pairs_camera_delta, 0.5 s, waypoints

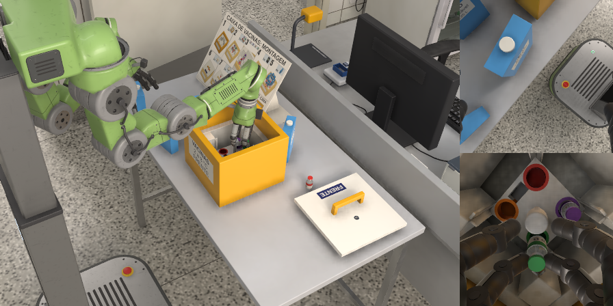R 36 -46 1809, -10 72 69, 27 -65 71, 25, tips 18 -20 146, 18 21 146, -18 13 148, -18 -14 148. L -291 -178 1836, 36 78 52, -35 63 -69, 126, tips 18 74 147, 18 -74 147, -18 -74 147, -18 74 147. Base. Camera 1355, 1 -73 -68

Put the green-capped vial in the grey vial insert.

R: position x=+1 y=+10 z=+9 rotation rx=+0.4 ry=+0.2 rz=-0.4 grip=-1 thumb thumb_x=+0 thumb_y=+0 thumb_z=+0 middle middle_x=+0 middle_y=-17 middle_z=-7 ring ring_x=+0 ring_y=+16 ring_z=-7 | L: position x=+0 y=+0 z=+0 rotation rx=+0.0 ry=+0.0 rz=+0.0 | base forward=+0 left=+0 turn_left=+0.0
